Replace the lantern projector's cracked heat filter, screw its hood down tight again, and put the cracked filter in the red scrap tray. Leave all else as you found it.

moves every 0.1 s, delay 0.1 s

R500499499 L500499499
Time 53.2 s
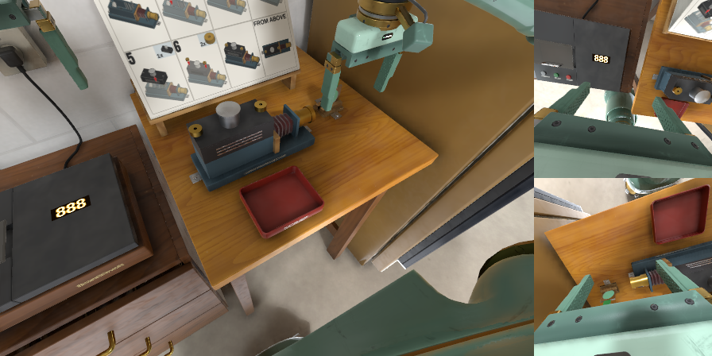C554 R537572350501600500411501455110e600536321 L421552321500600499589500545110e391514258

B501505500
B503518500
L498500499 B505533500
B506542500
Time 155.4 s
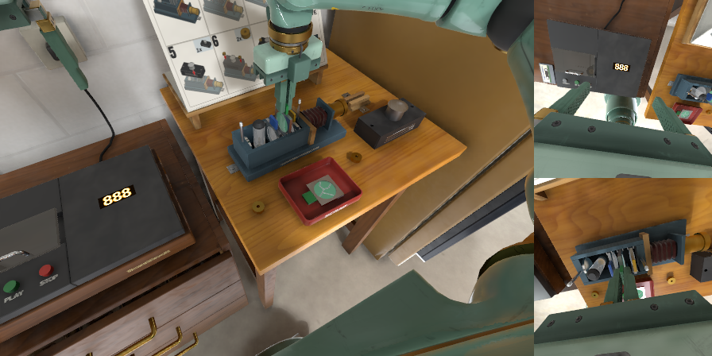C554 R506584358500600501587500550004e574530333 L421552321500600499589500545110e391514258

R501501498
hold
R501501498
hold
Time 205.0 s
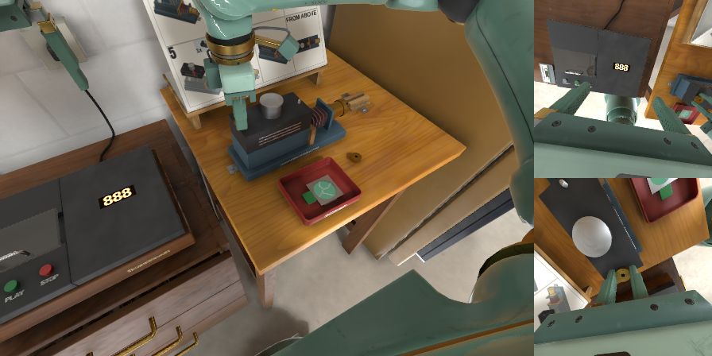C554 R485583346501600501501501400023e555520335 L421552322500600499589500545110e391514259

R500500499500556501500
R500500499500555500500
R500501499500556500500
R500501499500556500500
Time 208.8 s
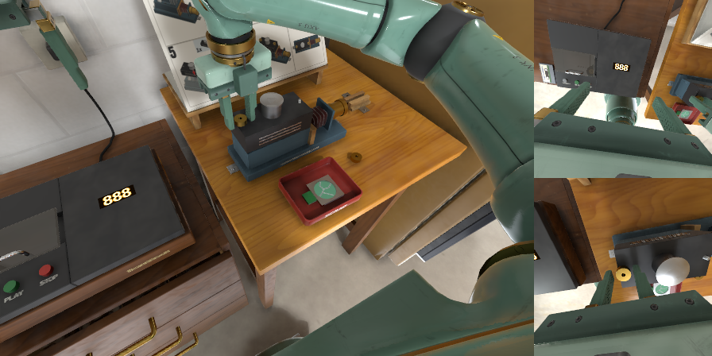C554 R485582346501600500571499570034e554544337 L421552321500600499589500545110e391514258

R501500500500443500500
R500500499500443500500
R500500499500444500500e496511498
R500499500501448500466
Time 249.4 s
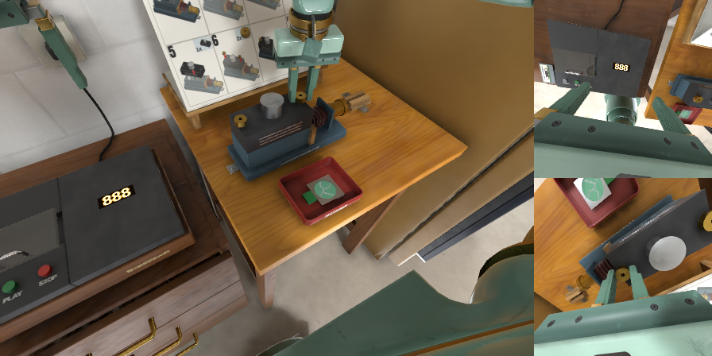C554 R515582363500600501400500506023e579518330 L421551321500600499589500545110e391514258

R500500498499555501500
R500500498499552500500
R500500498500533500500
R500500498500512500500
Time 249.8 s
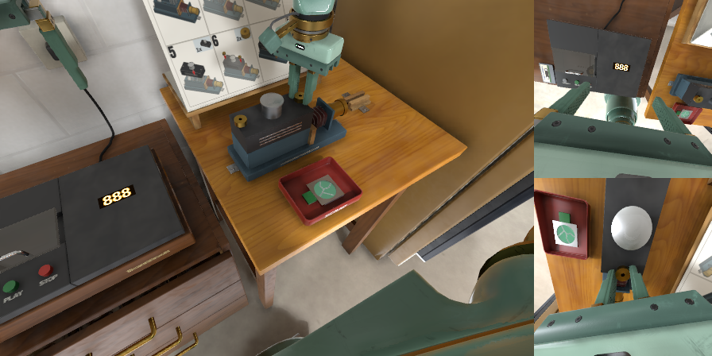C554 R515582363500600500433500574023e577513329 L421552321500600499589500545110e391514258

hold
hold
R500499499500500500500
hold
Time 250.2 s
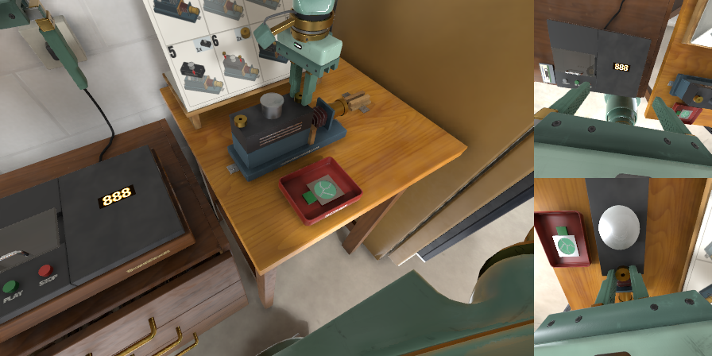C554 R515582363500600500437500577023e577513329 L421552321500600499589500545110e391514258

hold
hold
R500499499500475500514
R499500498500452500510
R499500498500444500500
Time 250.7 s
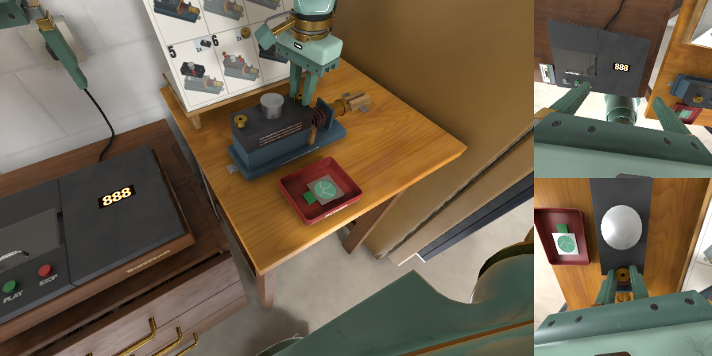C554 R515582363500600500420500560037e578516329 L421552321500600499589500545110e391514258

R500500499500444500500
R501500500500443500500
R500499500500444500500
R500499500501444500500
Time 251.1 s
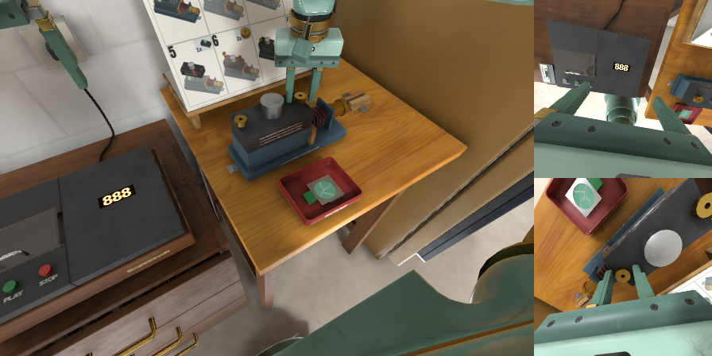C554 R515582363500600500402500480033e579521331 L421552321500600499589500545110e391514258

R500500499501445500500
R500500499500445500500
R500500499500443500500
R500500500501443500500e500507501
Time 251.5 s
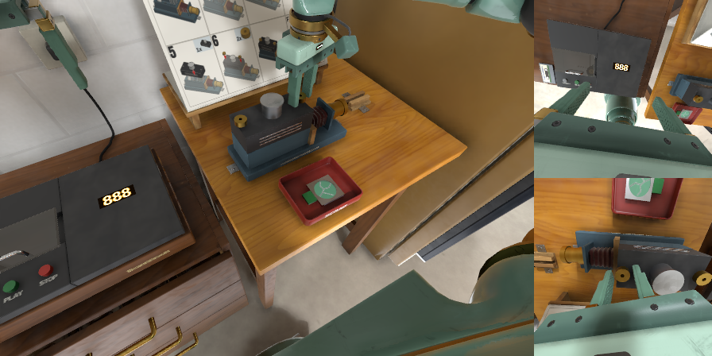C554 R515582363500600500449500414033e580527331 L421552321500600499589500545110e391514258

R501499500501444500500
R500499499501444500500
R500500499501444500500
R500500499501443500500
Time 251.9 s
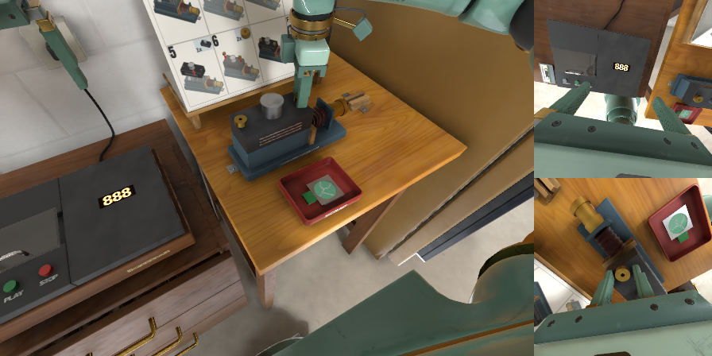C554 R515582363500600500530500405033e580531332 L421552321500600499589500545110e391514258

R500499499500444500500
R501499499500444500500
R500500500501444500500
R500500500501444500500
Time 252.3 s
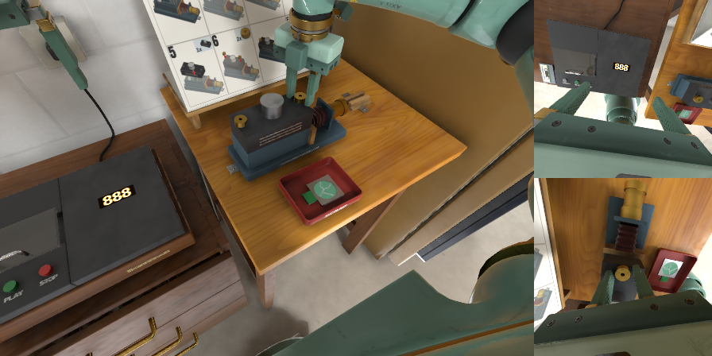C554 R515582363500600500591500458033e580536332 L421552321500600499589500545110e391514258

R500500499501444500500
R500499499501443500500
R500499499501444500500
R500500500501444500500
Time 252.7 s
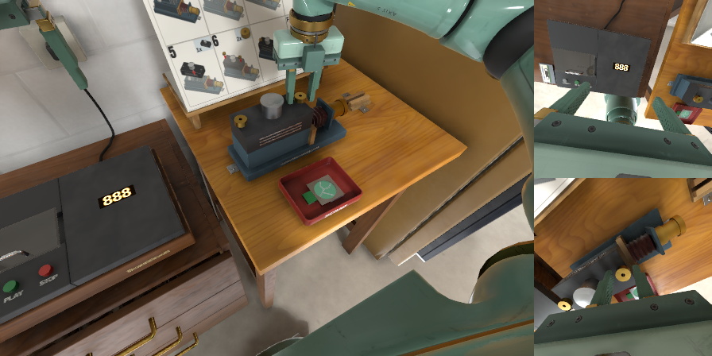C554 R515582363500600500592500539033e579541332 L421552321500600499589500545110e391514258

R501500500500443500500
R501500499500444500500
R500500499501448500466
R500500499501468500500
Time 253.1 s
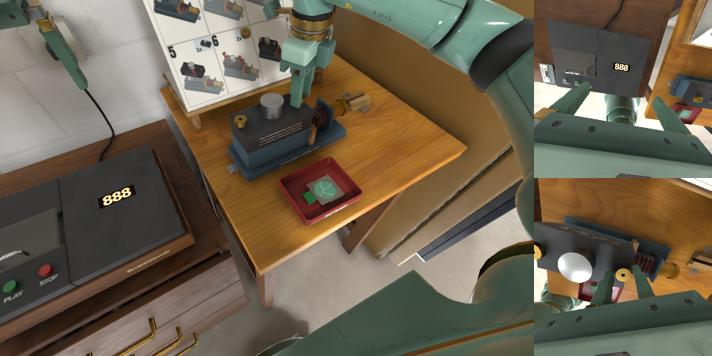C554 R515582363500600500533500594031e578546332 L421552321500600499589500545110e391514258

R500499499500493500500
R500499499500522500500
R500499499499545500500
R500499499499555500500
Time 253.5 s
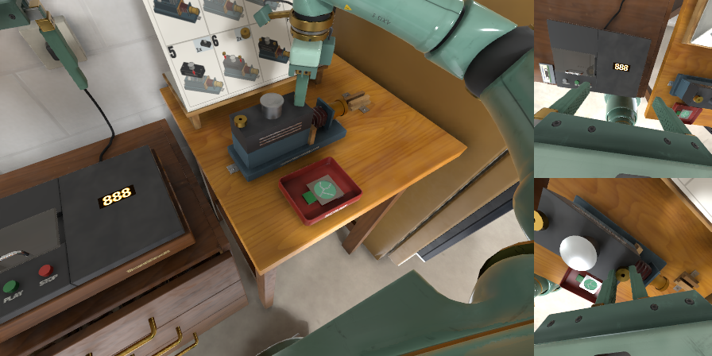C554 R515583363500600500537500593022e578545332 L421552321500600499589500545110e391514258

R500499499499557500500
R500499499499556500500
R500499499499556500500
R500499499499556500500
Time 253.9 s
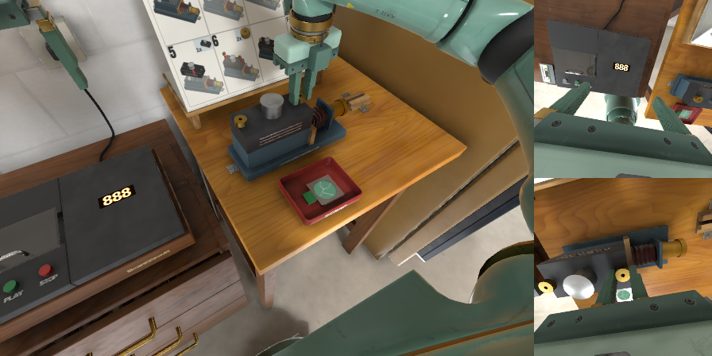C554 R515583363500600501594500535022e579539332 L421552321500600499589500545110e391514258

R500499499499556500500
R500499499499556501500
R500499499499555501500
R500499499499556500500
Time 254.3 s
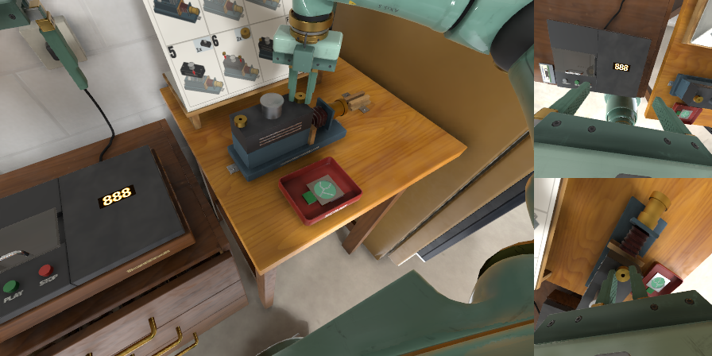C554 R515583363500600500589500454022e580534332 L421552321500600499589500545110e391514258

R500499499500557500500
R500499499500556500500
R500499499499555500500
R500499499499556500500
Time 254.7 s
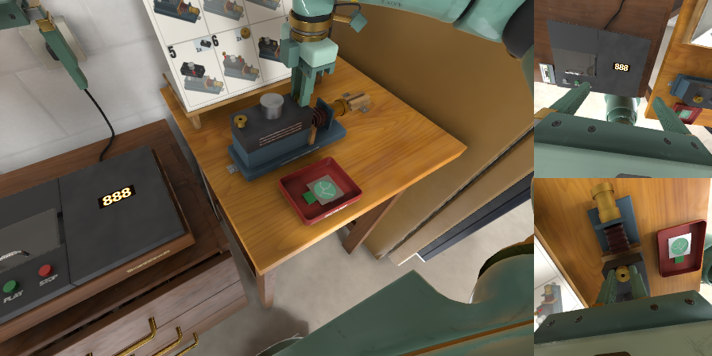C554 R515583363500600500525500403022e580530332 L421552321500600499589500545110e391514258

R500499499499556500500
R500499499499556500500
R500499499499557500500
R500499499499556501500
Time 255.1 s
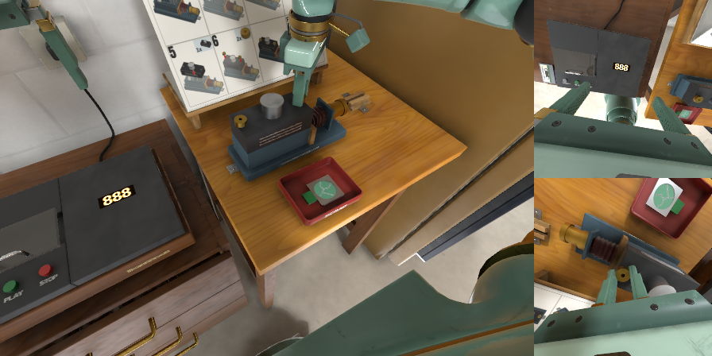C554 R515583363500600501445501416022e580525331 L421552321500600499589500545110e391514258

R500499499499556501500e499487498
R500500499499556501500
R500500499499556500500
R500500499499556500500
